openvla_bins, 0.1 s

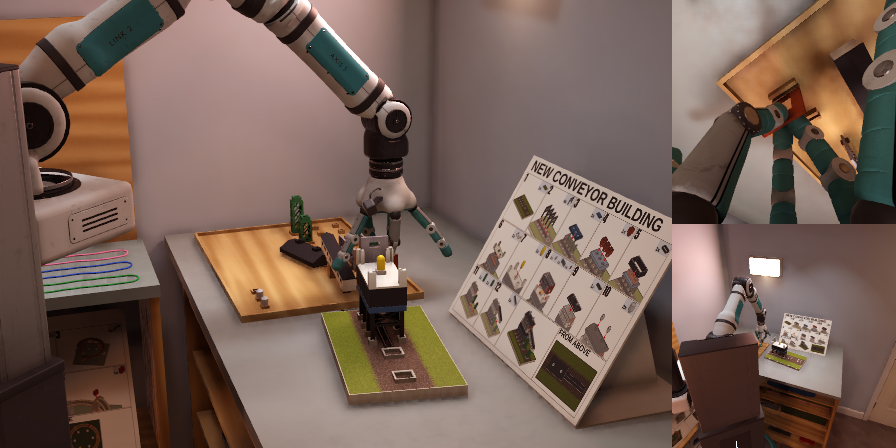R 89 56 1775, 1 95 30, -30 -28 91, 2, tips 0 -8 147, 102 -34 138, 6 7 149, -7 8 148, -103 -34 137. Base. Camera 661, -2 -95 -30

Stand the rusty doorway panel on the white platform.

128 119 125 128 128 128 0 128 128 128 128 128 128 128 128 128 128 128 128 128 128 128 128 128 128
